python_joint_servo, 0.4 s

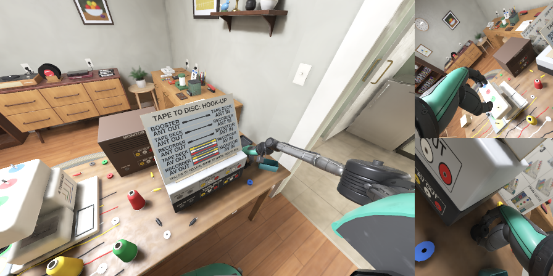R joints 46 52 -64 57 106 -37 -55, 541 -373 28, 1 0 -100, 81 59 0, 27, tips 15 25 124, 24 67 125, 6 68 125, -10 40 61, -21 40 55. L joints 69 126 -33 126 115 -66 14, 319 402 545, 13 0 -99, -99 0 -13, 44, tips 15 -17 124, 24 -76 125, 6 -76 125, -10 -40 66, -22 -39 59. Torso joints 329. Base. Head -15 38. Camera 104 -23 655, 73 -21 -65, -27 -96 1
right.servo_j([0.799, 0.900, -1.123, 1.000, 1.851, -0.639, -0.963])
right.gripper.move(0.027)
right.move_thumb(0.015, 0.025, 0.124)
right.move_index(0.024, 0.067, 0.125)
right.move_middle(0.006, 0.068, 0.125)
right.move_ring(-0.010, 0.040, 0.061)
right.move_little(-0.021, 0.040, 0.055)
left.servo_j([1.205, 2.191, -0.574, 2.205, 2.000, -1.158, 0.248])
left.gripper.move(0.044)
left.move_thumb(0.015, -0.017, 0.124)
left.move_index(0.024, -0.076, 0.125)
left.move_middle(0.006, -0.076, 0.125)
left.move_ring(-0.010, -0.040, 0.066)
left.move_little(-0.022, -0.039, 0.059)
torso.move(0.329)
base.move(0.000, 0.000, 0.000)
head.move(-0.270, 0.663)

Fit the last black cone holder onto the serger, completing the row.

right.servo_j([0.824, 0.965, -1.132, 1.100, 1.810, -0.656, -0.873])
right.gripper.move(0.012)
right.move_thumb(0.017, 0.039, 0.121)
right.move_index(0.023, 0.059, 0.123)
right.move_middle(0.006, 0.062, 0.123)
right.move_ring(-0.010, 0.041, 0.057)
right.move_little(-0.021, 0.040, 0.052)
left.servo_j([1.207, 2.192, -0.575, 2.205, 2.000, -1.158, 0.248])
left.move_middle(0.007, -0.076, 0.125)
left.move_ring(-0.010, -0.040, 0.065)
left.move_little(-0.021, -0.039, 0.059)
